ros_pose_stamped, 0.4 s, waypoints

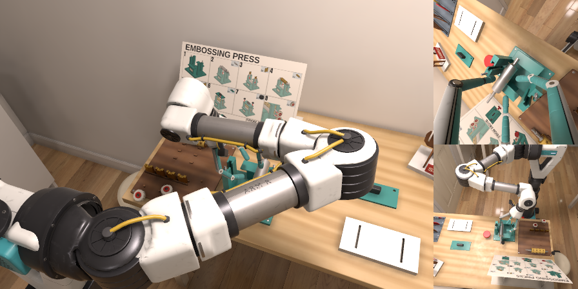R 458 -264 134, 17 -41 -90, -1 91 -42, 54, tips 0 -34 199, 29 17 199, -29 17 200. Base. Camera -126 -468 936, 59 30 -75, 35 -93 -9
pose: {position: {x: 0.4578, y: -0.2637, z: 0.1343}, orientation: {x: -0.021, y: 0.973, z: -0.214, w: 0.080}}
gripper: {position: 0.0543}
thumb: {thumb_x: 0.0000, thumb_y: -0.0335, thumb_z: 0.1994}
index: {index_x: 0.0292, index_y: 0.0170, index_z: 0.1994}
middle: {middle_x: -0.0288, middle_y: 0.0165, middle_z: 0.1997}
base: {forward: 0.0000, left: 0.0000, turn_left: 0.000}

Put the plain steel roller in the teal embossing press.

pose: {position: {x: 0.4722, y: -0.2834, z: 0.0811}, orientation: {x: 0.005, y: 0.943, z: -0.309, w: 0.122}}
gripper: {position: 0.0544}
index: {index_x: 0.0292, index_y: 0.0172, index_z: 0.1994}
middle: {middle_x: -0.0293, middle_y: 0.0162, middle_z: 0.1996}
base: {forward: 0.0001, left: 0.0001, turn_left: 0.000}
